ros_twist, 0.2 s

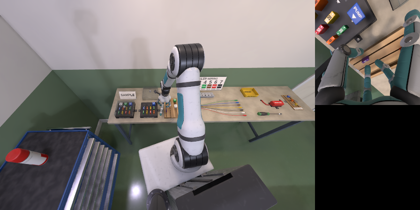R 527 -81 935, 0 1 -100, -30 -95 -1, 42, tips 0 -29 146, 109 -35 132, 17 23 146, -17 24 146, -110 -36 131. Base. Camera 12 163 1723, 55 -19 -81, -33 -94 0

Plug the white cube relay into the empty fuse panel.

twist: {linear: {x: -0.037, y: -0.222, z: 0.000}, angular: {x: 0.02, y: 0.00, z: -0.04}}
gripper: {position: 0.043}
thumb: {thumb_x: 0.000, thumb_y: 0.000, thumb_z: 0.000}
index: {index_x: 0.013, index_y: -0.006, index_z: -0.010}
middle: {middle_x: 0.000, middle_y: 0.000, middle_z: 0.000}
ring: {ring_x: 0.000, ring_y: 0.000, ring_z: 0.000}
little: {little_x: -0.005, little_y: -0.001, little_z: -0.005}
cmd_vel: {linear: {x: 0.000, y: 0.000}, angular: {z: 0.00}}
